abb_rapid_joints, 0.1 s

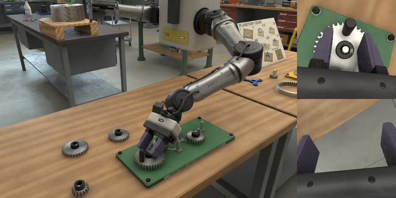R joints 98 15 -68 89 -92 89 6, 543 45 355, 25 38 -89, 92 -37 10, 94. L joints 70 60 -85 69 49 -27 -135, 694 554 56, 80 15 -58, 18 -98 0, 38. Torso joints 303. Base. Camera 1041 1018 493, -54 -72 -43, -80 60 -1
T_ROB_R: MoveAbsJ [97.6,14.8,-67.7,89.1,-91.5,88.6,6.2], vmax, fine, tool0;
T_ROB_R: g_MoveTo 94.0;
T_ROB_L: MoveAbsJ [70.5,60.5,-85.2,69.1,49.0,-27.2,-135.4], vmax, fine, tool0;
T_ROB_L: g_MoveTo 38.4;
Set_torso [303.3];
Set_base [0.0,0.0,0.0];

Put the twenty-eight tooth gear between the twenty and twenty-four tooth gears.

T_ROB_L: MoveAbsJ [72.8,61.5,-85.0,71.4,50.5,-29.9,-136.7], vmax, fine, tool0;
